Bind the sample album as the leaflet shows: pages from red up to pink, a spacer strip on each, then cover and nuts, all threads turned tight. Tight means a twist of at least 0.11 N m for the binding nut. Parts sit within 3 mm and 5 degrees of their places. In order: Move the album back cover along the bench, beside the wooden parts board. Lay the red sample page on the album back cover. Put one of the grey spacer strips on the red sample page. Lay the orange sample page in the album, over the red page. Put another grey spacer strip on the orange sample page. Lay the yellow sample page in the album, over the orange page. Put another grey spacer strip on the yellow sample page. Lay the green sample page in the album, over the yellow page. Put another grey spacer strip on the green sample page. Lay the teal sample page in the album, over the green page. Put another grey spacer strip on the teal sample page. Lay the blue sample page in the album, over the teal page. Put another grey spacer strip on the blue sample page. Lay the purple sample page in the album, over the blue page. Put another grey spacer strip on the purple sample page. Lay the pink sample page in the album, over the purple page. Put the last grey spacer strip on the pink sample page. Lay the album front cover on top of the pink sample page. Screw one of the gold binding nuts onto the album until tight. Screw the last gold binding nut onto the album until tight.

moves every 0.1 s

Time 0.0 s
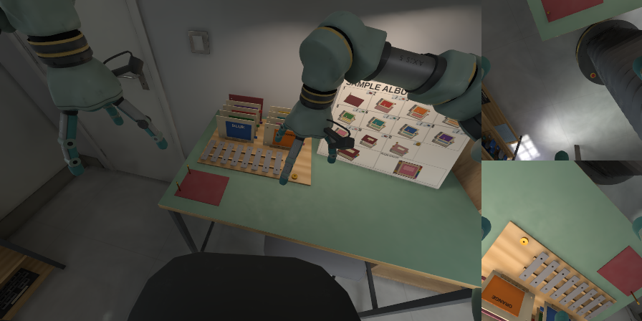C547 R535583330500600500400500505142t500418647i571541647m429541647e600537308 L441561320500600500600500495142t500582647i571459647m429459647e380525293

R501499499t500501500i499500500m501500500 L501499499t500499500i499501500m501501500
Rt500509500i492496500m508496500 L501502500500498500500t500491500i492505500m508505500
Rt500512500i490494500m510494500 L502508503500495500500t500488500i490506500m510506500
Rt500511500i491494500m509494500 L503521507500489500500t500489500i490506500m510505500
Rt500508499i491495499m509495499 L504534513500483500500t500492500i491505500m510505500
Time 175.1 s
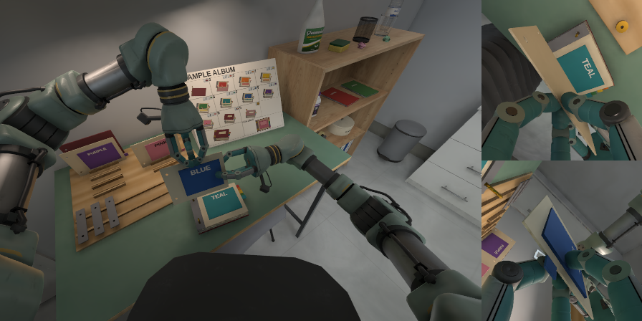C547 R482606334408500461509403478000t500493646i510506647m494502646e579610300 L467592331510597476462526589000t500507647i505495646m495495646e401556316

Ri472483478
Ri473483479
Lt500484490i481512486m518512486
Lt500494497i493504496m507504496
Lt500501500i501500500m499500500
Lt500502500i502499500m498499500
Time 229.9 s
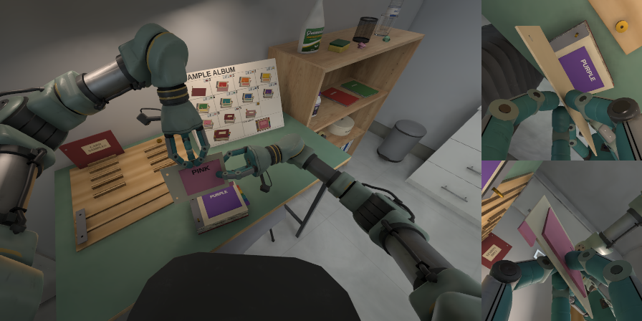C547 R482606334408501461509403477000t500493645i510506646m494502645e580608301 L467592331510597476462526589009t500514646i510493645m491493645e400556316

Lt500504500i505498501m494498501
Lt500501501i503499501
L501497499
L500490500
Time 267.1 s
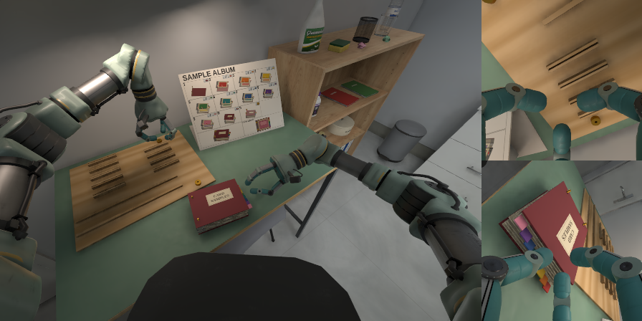C547 R506626338412533465452450572021t500481646i516509646m484510646e597594301 L429610375500600500418500443032t500524633i521488632m479488632e397563313

R521482507
R514485504
R507492501
hold
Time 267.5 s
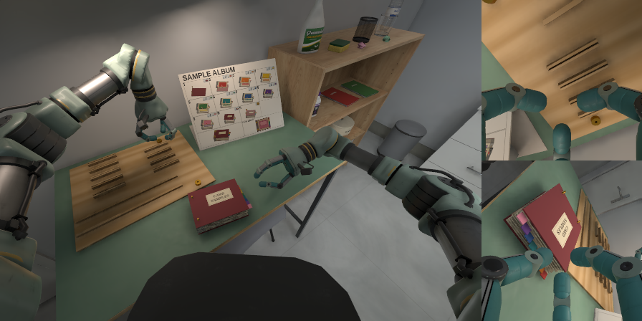C547 R512621341412533465452450572022t500481646i516509646m484510646e600590301 L429610375500600500418500443032t500524633i521488632m479488632e396563313

hold
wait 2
L499498498 B500500499
L497498497500499501500 B500500497
L495498496 B500500495
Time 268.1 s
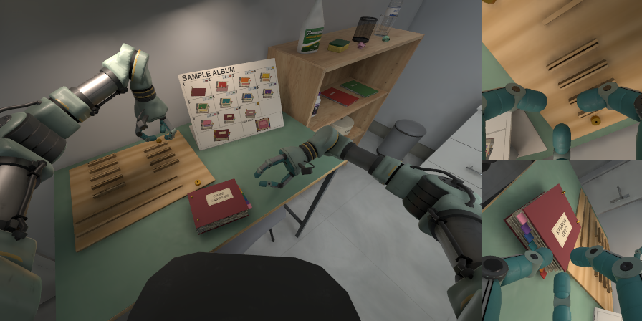C547 R512621341412533465452450573022t500481646i516509646m484510646e600590301 L429610375500600500418500443032t500524633i521488632m479488632e396563313

L493499495500498500500 B500500494
L490499493500498500500 B501500492
L488499492500497500500 B501500490
L486499491500497500500 B501501487
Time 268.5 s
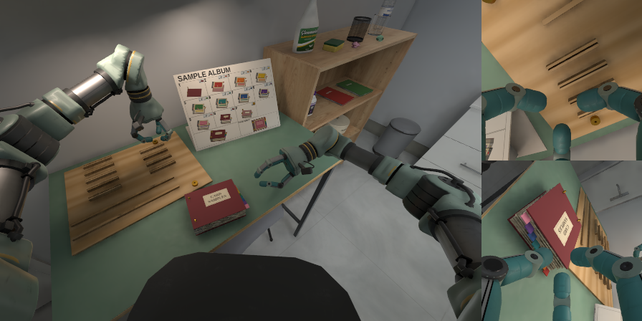C547 R512621341412533466453450573022t500481646i516509646m484510646e600590301 L426610374500600500419500441032t500524633i521488632m479488632e394563312

L484499490500497500500 B501501486
L482498488500497500500 B501501484
L481498487500496500500 B501500483
L480498485500496500500 B501500481
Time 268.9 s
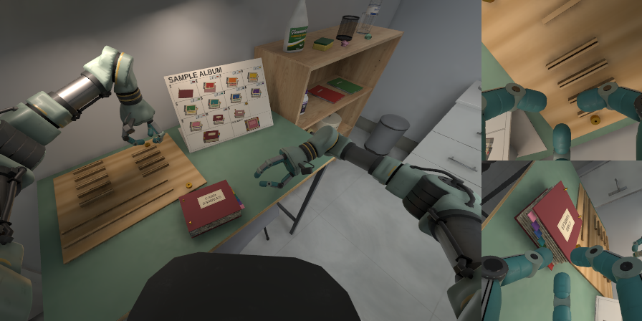C547 R513621341412533466453450573022t500481646i516509646m484510646e601590300 L420610371500600500422500438032t500524633i521488632m479488632e389563308

L478499484500495500500 B501500480
L477499483500495500500 B501501479
L475499482500495500500 B501501478
L474498481500495500500 B501501477
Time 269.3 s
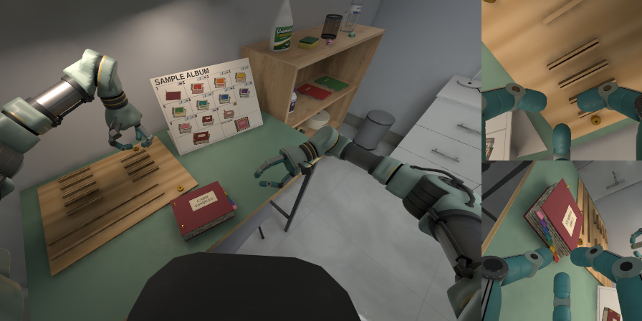C546 R516615342412533467454450573022t500481646i516509646m484510646e603584301 L416604368500600500425500434032t500524633i521488632m479488632e385558305

L473499480500494500500 B501500476
L473498479500494500500 B501501475
L473498478500494500500 B502501474
L473498477500494500500 B502501474
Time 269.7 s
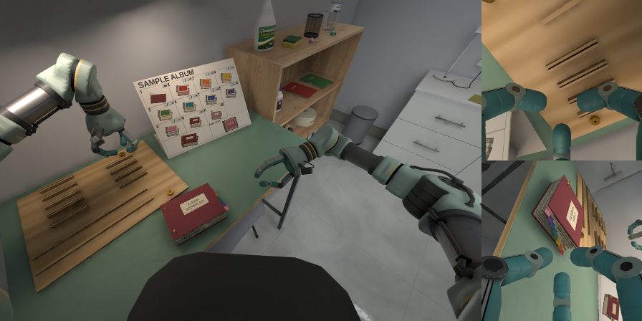C547 R518614344412533466453450573022t500481646i516509646m484510646e606584302 L409604363500600500429500429032t500524633i521488632m479488632e380558300

L473499476499494500500 B502500474
L474499475499494500500 B501500474
L475498475500494500500 B501501473
L475498474500494500500 B501501474
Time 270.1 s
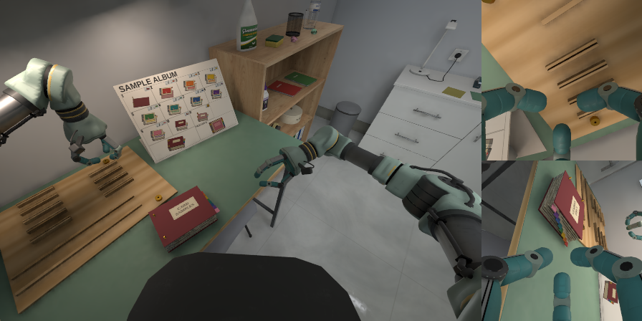C547 R517618342412533466453450573022t500481646i516509646m484510646e605588302 L397607352500600500436500423032t500524633i521488632m479488632e372561286

L475498474500494500500 B502501474
L476499474500494500500 B502500475
R501499500 L478499476500494500500 B501501475
L479499476500494500500 B501501476
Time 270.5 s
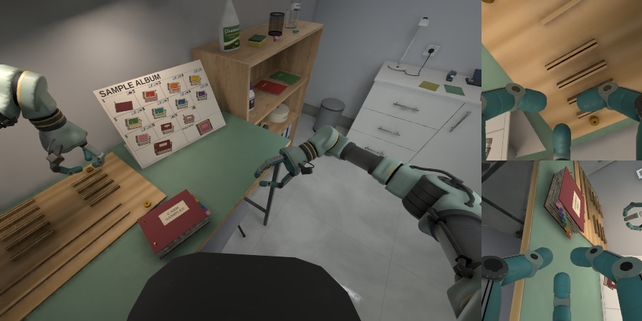C547 R518616340411533468454450574022t500481646i516509646m484510646e605586298 L389606343500600500440500420032t500524633i521488632m479488632e366559277

L480498475500495500500 B501501477
L481498475500495500500 B502500478
L483498477500495500500 B501500479
L484498479500495500500 B501501480
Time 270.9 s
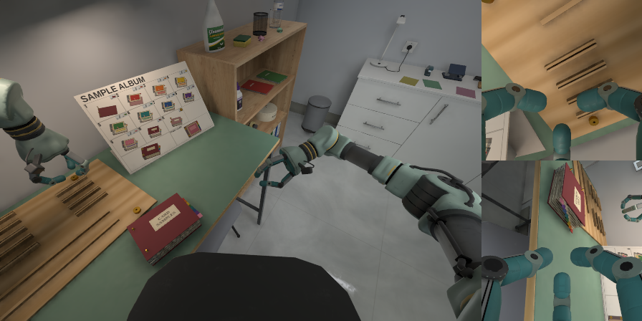C547 R516617342412534466453450573022t500481646i516509646m484510646e605586301 L381606336500600500447500415032t500524633i521488632m479488632e362558268

L485499480500496500500 B501501482
L486498480500496500500 B501501483
L488499482500496500500 B501500485
L491498484 B501500486
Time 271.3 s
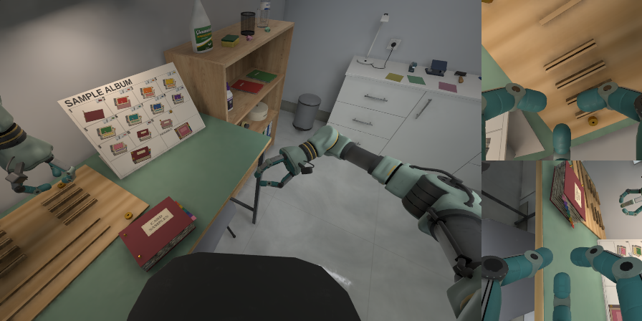C547 R517617342412533466453450573022t500481646i516509646m484510646e604586301 L375606329500600500451500413032t500524633i521488632m479488632e359556260

L492498486500497500500 B501500489
L494498488 B500500490
L494499490500498500500 B500500492
L496499491500499500500 B500500494
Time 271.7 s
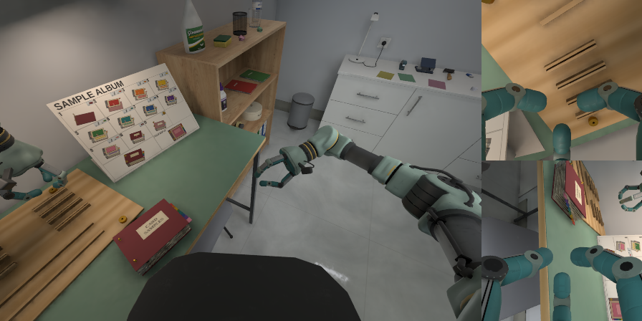C547 R515617339412533466453450573022t500481646i516509646m484510646e602587298 L370607321500600500454500411032t500524633i521488632m479488632e356555252

L497498494 B500501496
L499498496
hold
hold
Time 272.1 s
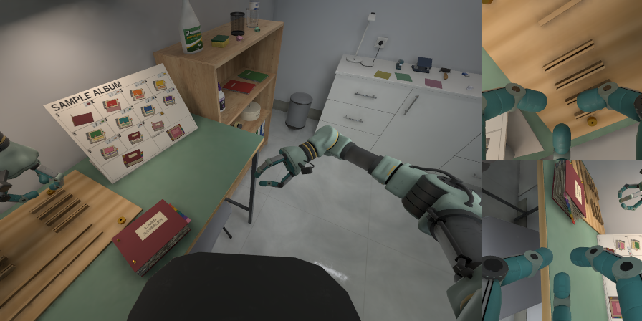C547 R514617339412533466453450573022t500481646i516509646m484510646e602587299 L369606320500600500455500411032t500524633i521488632m479488632e356555251

hold
L497501501500498500500t500498499i499501500m501500500
L491505504500496500500i497502499m503502499
L481512510500492500500t500500499i499500500m500500501
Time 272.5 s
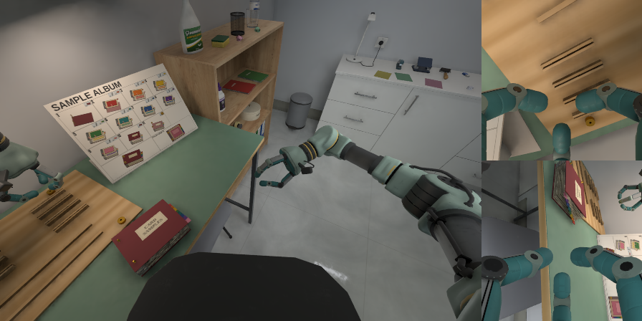C547 R514617339412533466453450573022t500481646i516509646m484510646e602587299 L367608321501600500457500410029t500523632i520489632m481489632e356555251

L472518516500489500500t500497499i495503498m505503498
L462525522500486500500t500500501i500500501m499500501
L456529525500486501500t500500501
L454532526501486501500
